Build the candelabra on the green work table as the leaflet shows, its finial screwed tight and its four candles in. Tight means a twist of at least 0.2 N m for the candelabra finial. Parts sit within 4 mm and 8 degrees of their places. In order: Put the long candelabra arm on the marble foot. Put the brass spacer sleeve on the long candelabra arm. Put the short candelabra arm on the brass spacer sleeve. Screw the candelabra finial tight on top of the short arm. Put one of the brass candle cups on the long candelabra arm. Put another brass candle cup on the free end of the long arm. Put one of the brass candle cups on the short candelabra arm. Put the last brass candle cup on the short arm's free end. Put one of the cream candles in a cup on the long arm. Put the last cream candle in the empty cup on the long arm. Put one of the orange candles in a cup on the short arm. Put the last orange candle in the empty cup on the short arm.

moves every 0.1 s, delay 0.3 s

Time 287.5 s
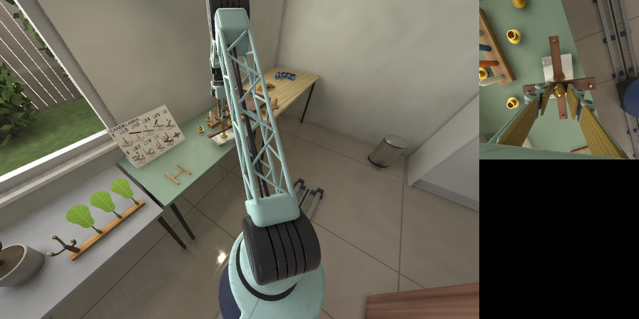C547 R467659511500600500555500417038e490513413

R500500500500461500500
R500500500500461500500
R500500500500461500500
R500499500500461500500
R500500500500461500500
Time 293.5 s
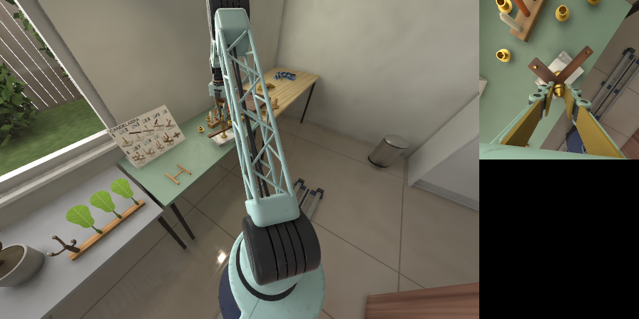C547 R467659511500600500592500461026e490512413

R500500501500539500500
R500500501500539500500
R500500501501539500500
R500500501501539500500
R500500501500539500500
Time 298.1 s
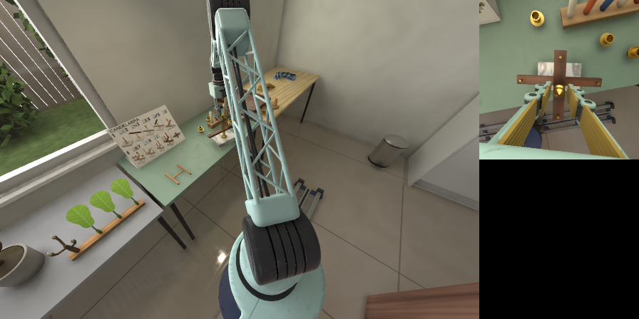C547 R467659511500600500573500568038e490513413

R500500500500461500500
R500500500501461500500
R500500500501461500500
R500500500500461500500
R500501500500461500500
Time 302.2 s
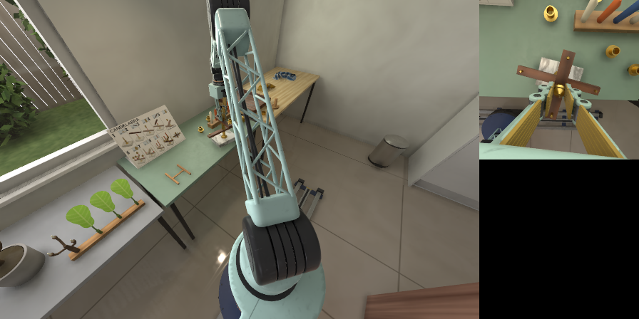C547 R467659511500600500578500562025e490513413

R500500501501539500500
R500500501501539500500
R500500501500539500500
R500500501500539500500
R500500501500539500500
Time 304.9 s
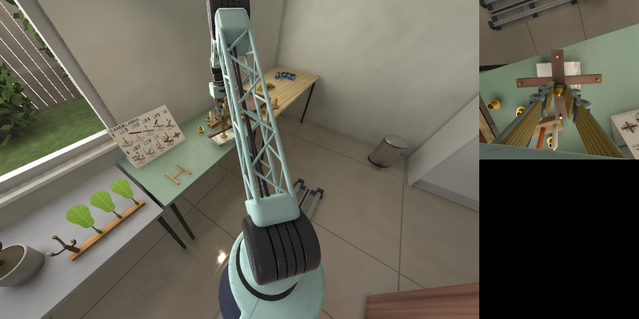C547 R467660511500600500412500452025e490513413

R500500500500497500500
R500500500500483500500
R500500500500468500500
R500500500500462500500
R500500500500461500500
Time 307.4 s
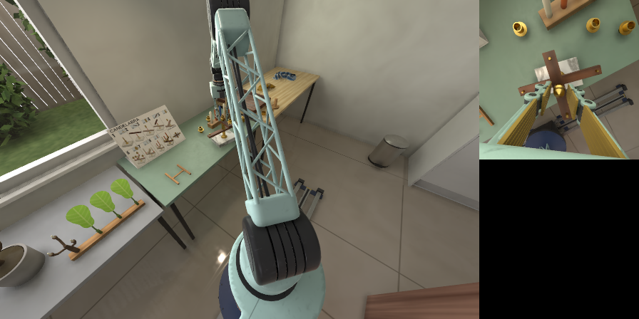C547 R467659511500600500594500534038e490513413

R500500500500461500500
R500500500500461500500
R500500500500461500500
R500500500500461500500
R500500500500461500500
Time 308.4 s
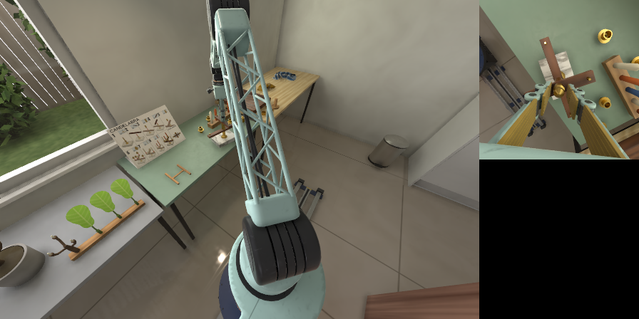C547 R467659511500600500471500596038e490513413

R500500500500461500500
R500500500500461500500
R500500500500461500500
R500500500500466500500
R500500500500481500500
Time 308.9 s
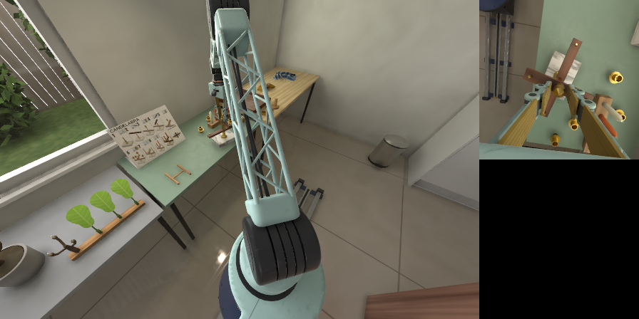C547 R467659511500600500413500550038e490513413

hold
hold
R500500500500501501462
hold
R500500500500500500500
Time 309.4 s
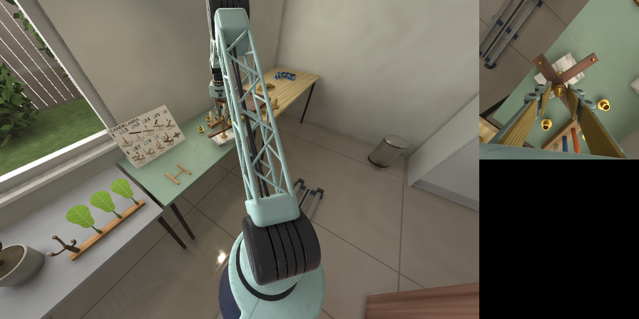C547 R467659511500600500400500504038e490513413

hold
hold
hold
hold
R500500500500512500500
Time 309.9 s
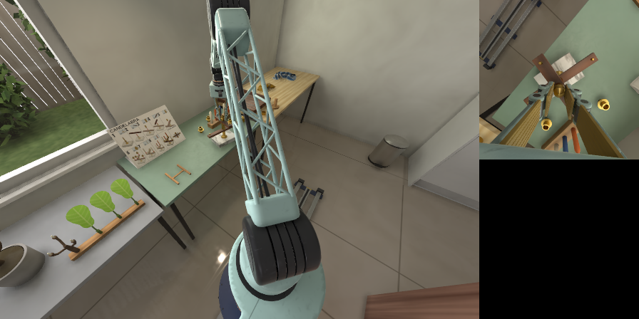C547 R467659511500600500400500505026e490512413

R500500500500529500500
R500500500500537500500
R500500500500539500500
R500500500500539500500
R500500500500539500500
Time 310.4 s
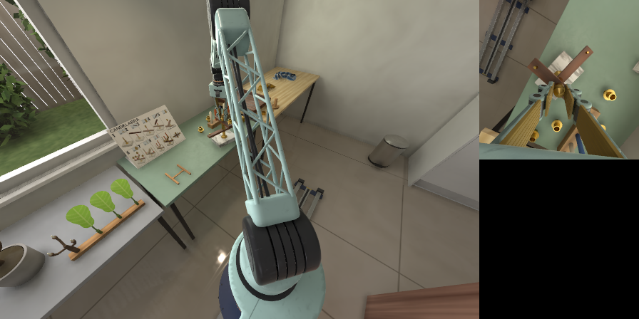C547 R467659511500600500408500540026e490512413

R499500500500539500500
R499500500500539500500
R499500500500539500500
R500500500500539500500
R499500500500539500500
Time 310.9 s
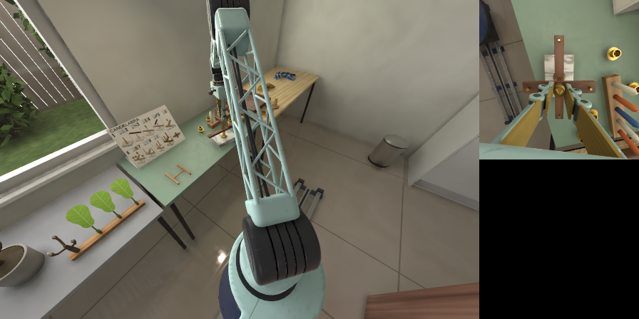C547 R467660511500600500454500589026e490512413

R499500501500539500500
R499500501500539500500
R499500501500539501500
R499500501500539501500
R499500501500539501500
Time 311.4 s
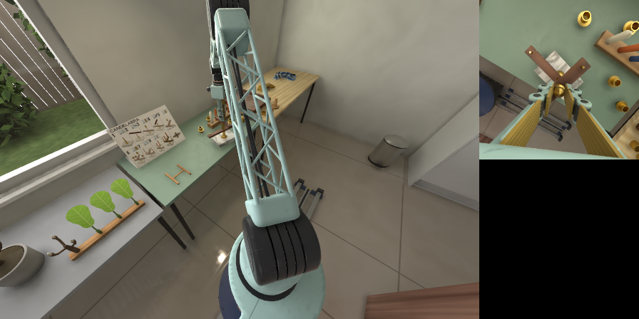C547 R467660511501600500527500596026e490513413

R499500501500539500500
R500500501500539500500
R499500501500539500500
R500500501501539500500
R500500501501539500500
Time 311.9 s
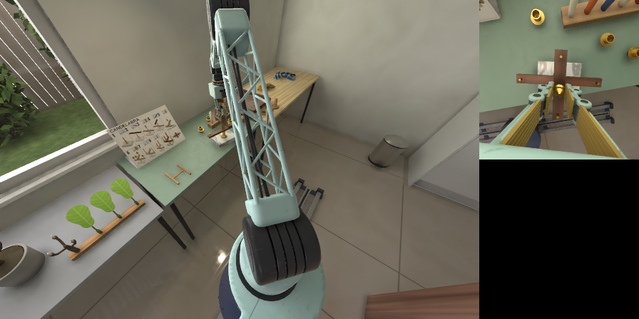C547 R467660510500600499590500544026e490513413

R500500501501539500500
R500500501500539500500
R500500501500539500500
R500500501500539500500
R500500501501539500500
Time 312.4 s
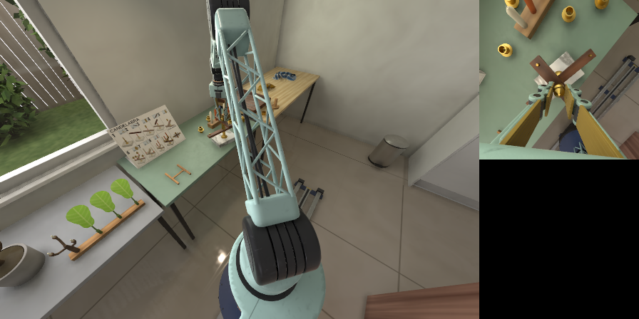C547 R467660511500600500595500470026e490513413

R500500501500540500500
R500500501500539500500
R500500501500539500500
R500500501501539500500
R500500501500539500500
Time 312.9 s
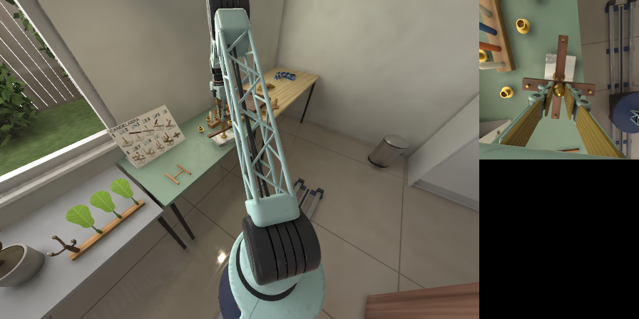C547 R467660510500600499548500413026e490513413

R500500501500539500500
R500500500500539500500
R500500500501539500500
R501500500500539500500
R500500500500539500500
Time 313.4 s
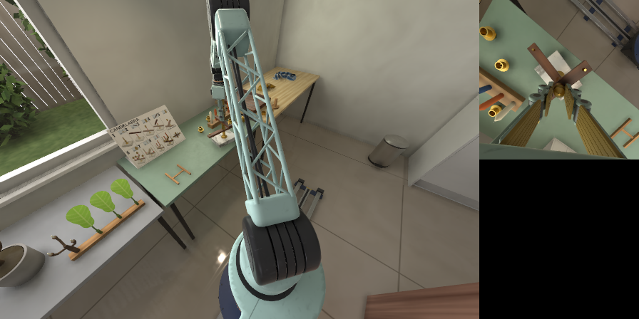C547 R467660511500600500482500402026e490513413

R500500500500539500500
R500500500500537500500
R500500500500524500500
hold
R500500500500501500500
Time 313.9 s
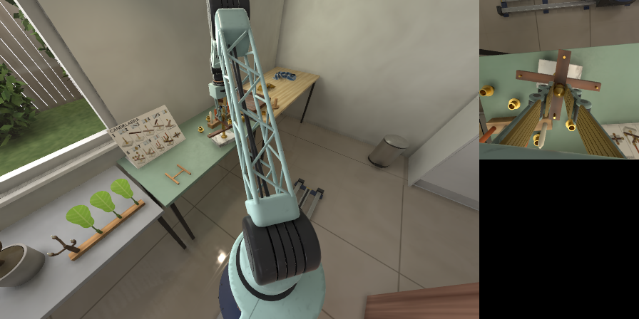C547 R467660511500600500416500446026e490513413

hold
R500500500500500500515
R500500500500500500512
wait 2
R500500500500498500500
R500500500500485500500
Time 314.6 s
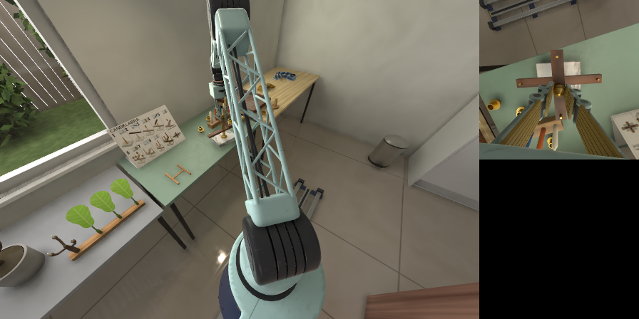C547 R467660511500600500412500452033e490513413

R500499500500469500500
R500499500500461500500
R500499500500460500500
R500500500500461500500
R500499500500461500500
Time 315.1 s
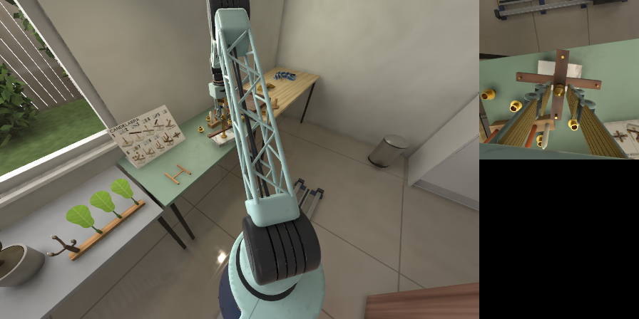C547 R467659511500600500431500427038e490513413

R500499500500460500500
R500499500500461500500
R500499500500461500500
R500499500500460500500
R500499500500461500500
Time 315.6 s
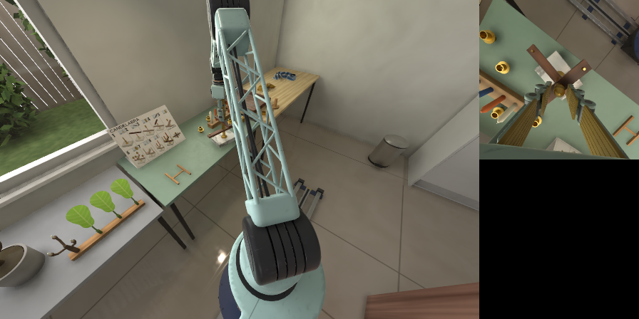C547 R467659511500600500501500400038e490512413

R500500500500461500500
R500500500500461500500
R500499500500461500500
R500499500500460500500
R500499500500460500500
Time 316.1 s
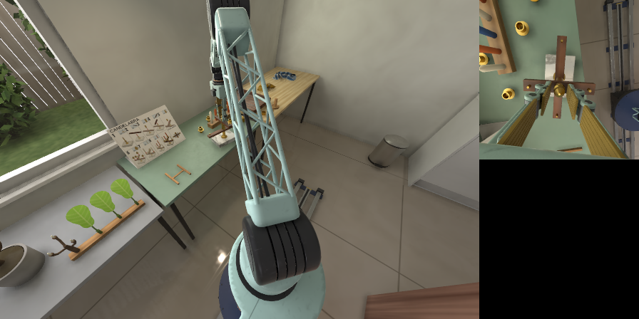C547 R467659511500600500570500429038e490512413

R500499500500461500500
R500499500500461500500
R500499500500461500500
R500500500500461500500
R500499500500461500500
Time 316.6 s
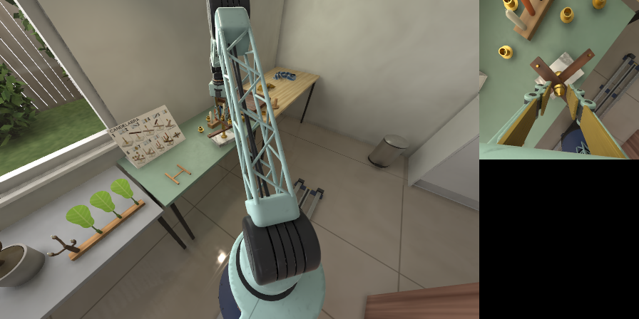C547 R467658511500600500599500490038e490512413

R500499500500461500500
R500499500500461500500
R500499500500460500500
R500499500500460500500
R500499500500461500500
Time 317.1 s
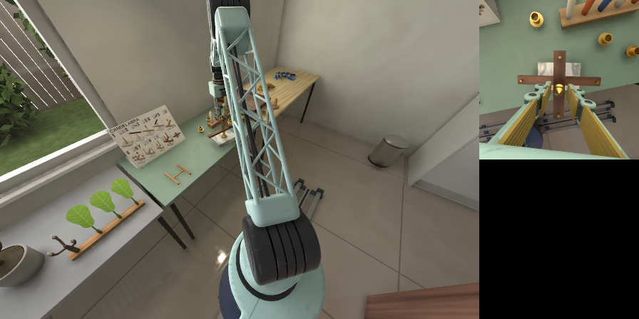C547 R467658511500600500579500561038e490512413

R500499500500461500500
R500499500500461500500
R500499500500460500500
R500500500500461500500
R500499500500461500500
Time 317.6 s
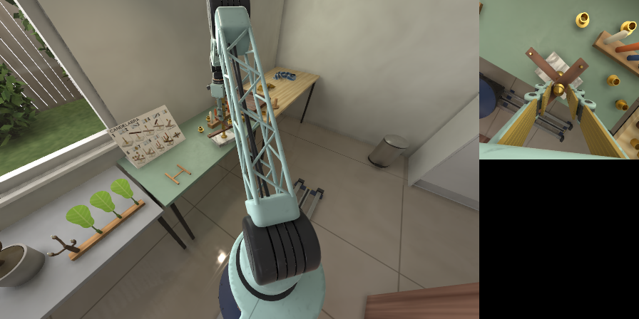C547 R467657511500600500515500599038e490512412

R500499500500461500500
R500499500500461500500
R500500500500464500500
R500500500500479500500
hold
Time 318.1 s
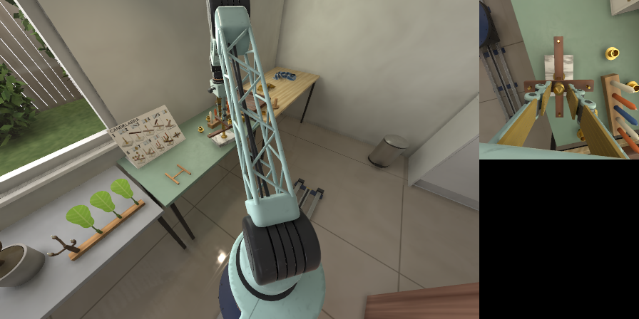C547 R467657511500600500436500577038e490511412

hold
R500500500500501500462
hold
hold
hold
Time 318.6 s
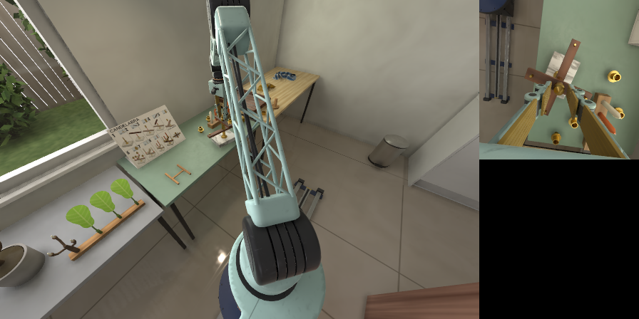C547 R467657511500600500418500557038e490511412

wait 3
R500503500
R500507500
R500510500500510500500
R500511500500527500500
R500511500500537500500
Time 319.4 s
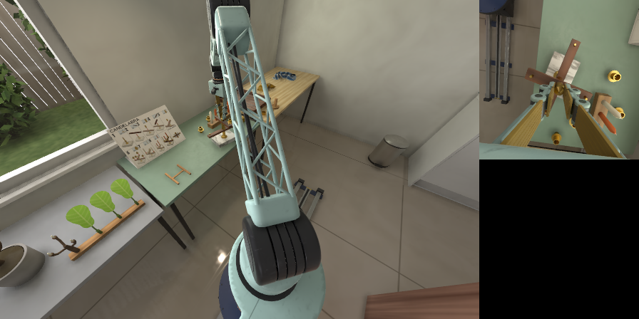C547 R467657511500600500418500558021e490512413

R499511500500540500500
R499512500500541500500
R499512500500540500500
R500512500500539500500
R500513500500540500500
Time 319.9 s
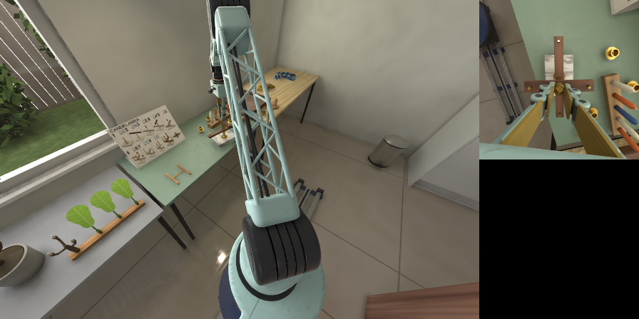C547 R467657511500600500463500593021e490512413

R499513501500541500500
R499514501500540501500
R499514501500540501500
R500514501500540500500
R499514501499540500500
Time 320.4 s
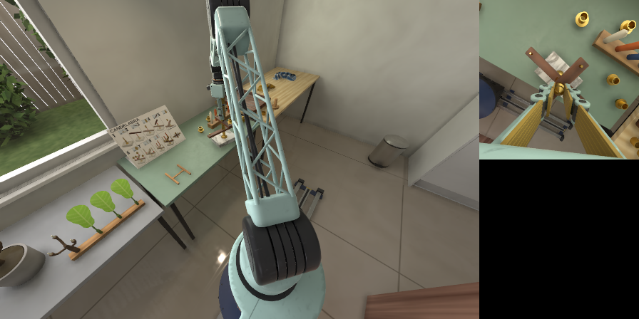C547 R467657511501600500530500595021e490512413

R499514501500540500500
R499514501500540500500
R500514501500540500500
R500514501500541500500
R500514501500541500500
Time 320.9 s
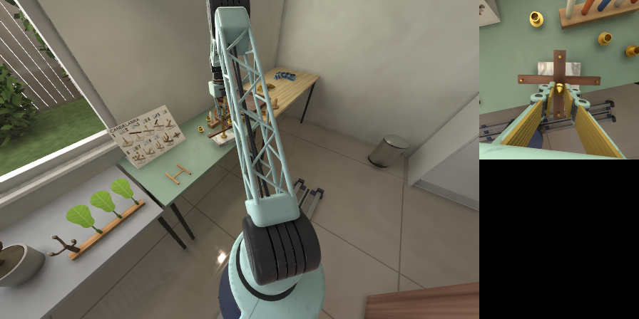C547 R467657511500600500591500542021e490512413

R500514501500541500500
R500514501500541501500
R500514499500541500500
R499514499500541500500
R499514499500541500500
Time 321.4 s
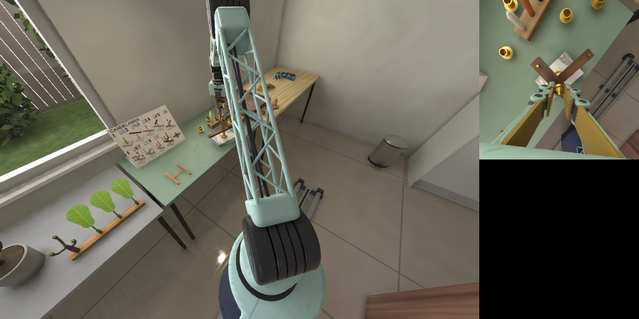C547 R467657511500600500594500467022e490512413

R499514499499541501500
R498514499499541501500
R498514499500541501500
R498514500500541500500
R498514500500542500500
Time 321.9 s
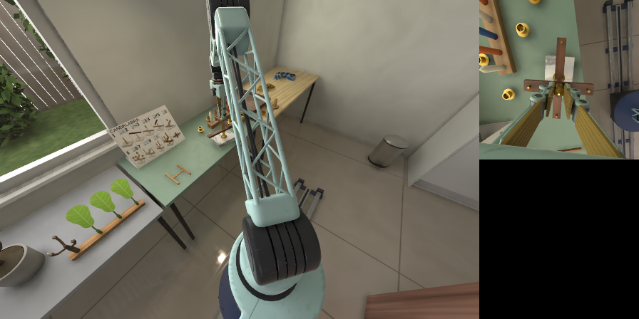C547 R467657511500600500546500411022e490512413

R499514501500541500500
R499514500500541501500
R500514500500542501500
R500514500500541500500
R500514500500541500500
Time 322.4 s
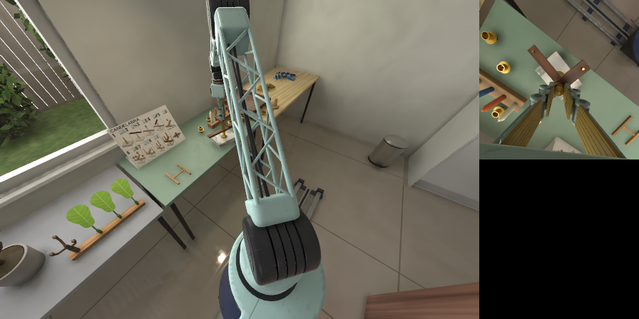C547 R467657511501600500479500402022e490512413

R500514500500540500500
R501509499500528500500
R501503499
R501501499500503500500
hold
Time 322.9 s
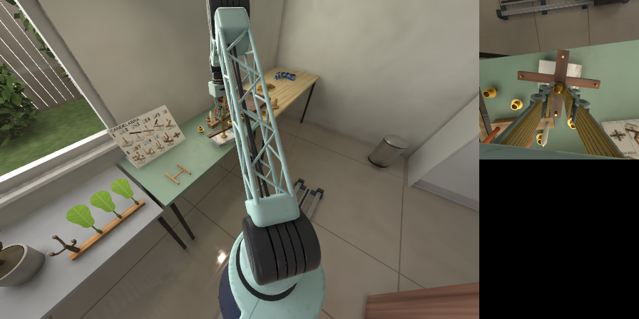C547 R467657511500600500415500448022e490512413

hold
R501501499499501500534
hold
hold
hold
R500501500
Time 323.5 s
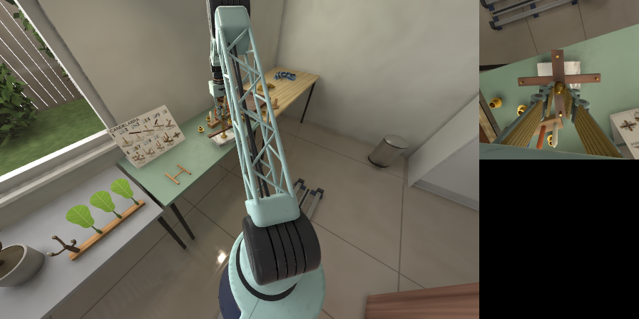C547 R467657511500600500412500452021e490512412

hold
hold
hold
hold
hold
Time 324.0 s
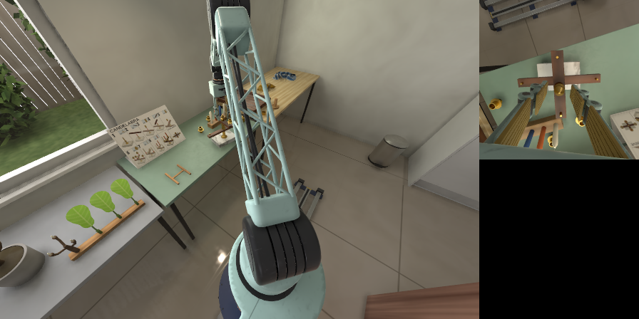C547 R467657511500600500412500452056e490512413

R499485500500496500500
R497471501500492500500
R489466502501487500500
R479475504500482500500
R470489504499481499500
R465500506499481499500
R463509507500481500500
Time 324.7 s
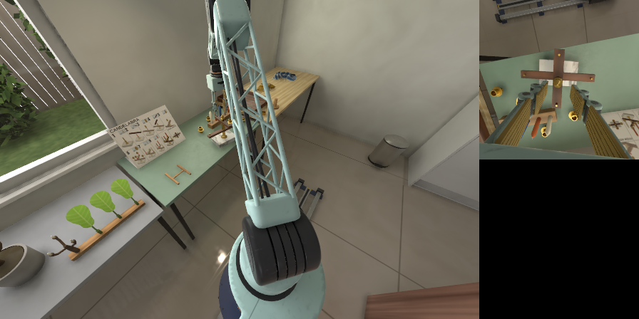C547 R462645512500600500423500436056e489507409

R464513507500481501500
R466515506500481501500
R467518506501481501500
R468519505501481501500
R467519506501481501500
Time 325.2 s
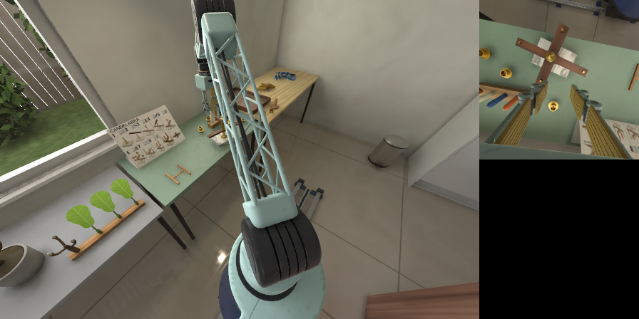C547 R445648515500600499448500415056e479515412

R468520506501481501500
R468520506501481501500
R469520506501481501500
R470523505501481501500
R471524504501481501500
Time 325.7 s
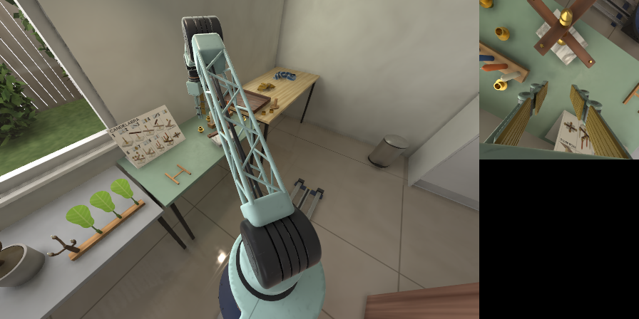C547 R427658517501600499482499402056e468528416

R473525505501481501500
R474528505501481501500
R476530504501481501500
R480531504501481501500
R484533504501482501500
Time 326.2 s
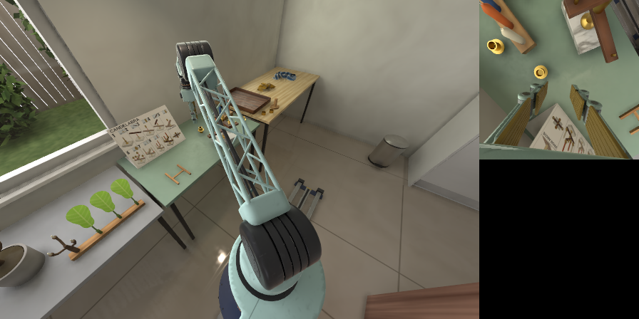C547 R410672520501600499523499403056e456549420

R489533503501487501500
R493529501501492501500
R497520501501496501500
R499510501
R500503500
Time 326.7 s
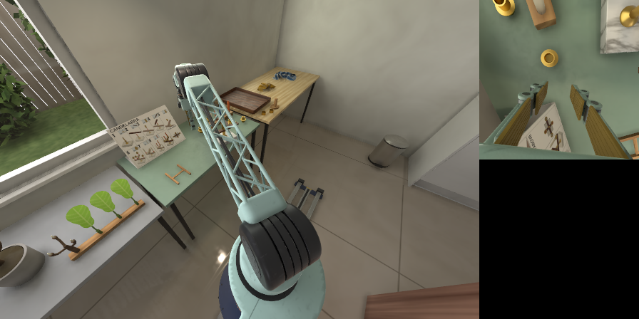C547 R402689522501600499549498413056e451567422

hold
hold
hold
B500496500
B500484500
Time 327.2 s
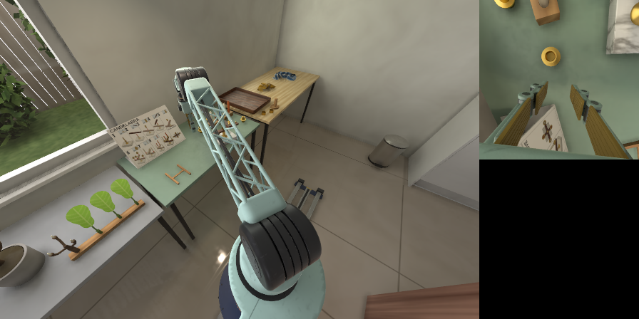C547 R402692522500600500550499413056e451567423

B500469500
B500459500
B500459500
B501468500
B501484500
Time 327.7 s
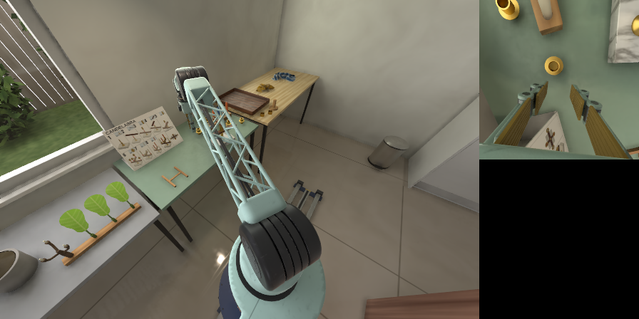C547 R402692522500600500550500413056e451567422

hold
hold
hold
hold
hold
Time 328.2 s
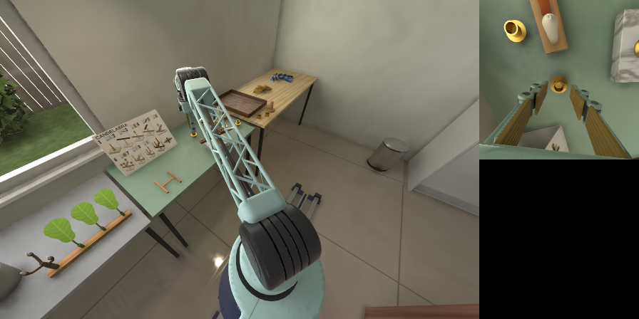C547 R402692522500600499550499413056e451568423

hold
R501513500
R501525500
R501528501
R500518500
R500508500
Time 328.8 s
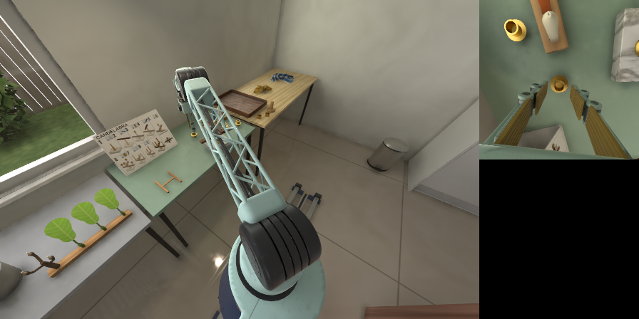C547 R402695522500600500550500413056e451571423

hold
hold
hold
hold
R500500500500500500460
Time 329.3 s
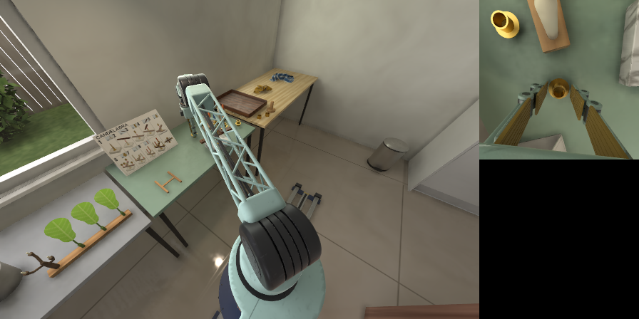C547 R402702522500600499550499413056e451574424

R500500500500500500460
R500500500500500500460
R500500500500500500460
R500500500500500500460
hold
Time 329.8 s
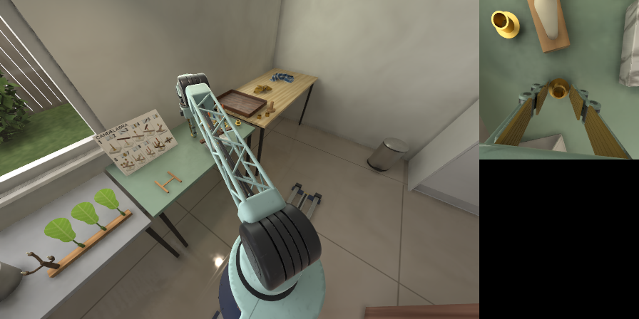C547 R402702522500600500550500413047e451574424

hold
hold
R501484498
R503469495
R509461486
R514466477
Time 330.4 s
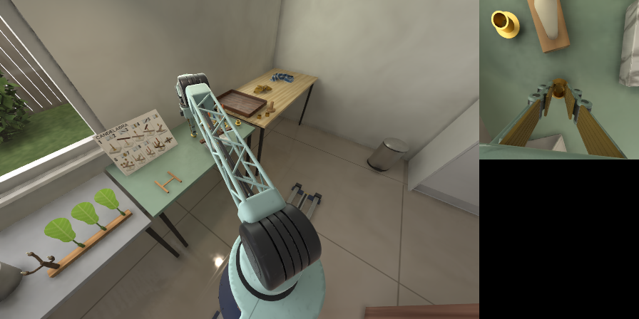C547 R402702522500600499550499413028e451574424

R518468469
R521467465
R523470463498500499500
R524472462
R524474461
